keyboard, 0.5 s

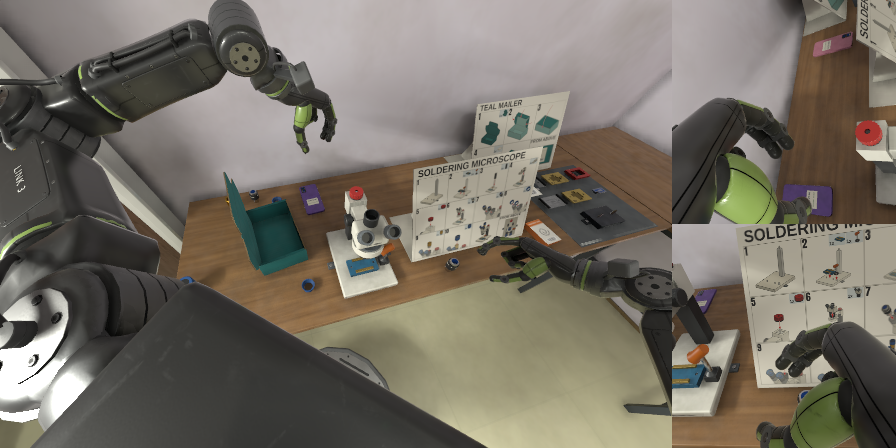R 362 479 237, -71 70 2, -1 -4 100, 53, tips 15 16 124, 23 83 125, 6 84 125, -10 40 65, -21 39 59. L -44 287 441, 1 100 1, -68 1 -73, 46, tips 16 -16 124, 23 -77 125, 6 -77 126, -10 -40 66, -22 -39 59. Base. Head 26 53. Camera 663, 0 80 60, 100 0 0

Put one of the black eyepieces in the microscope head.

R> d20 f87 w46 e25 j5 z9 thumb -1 -10 0 index 0 4 0 middle 0 3 1 ring 0 0 2 little 0 0 1
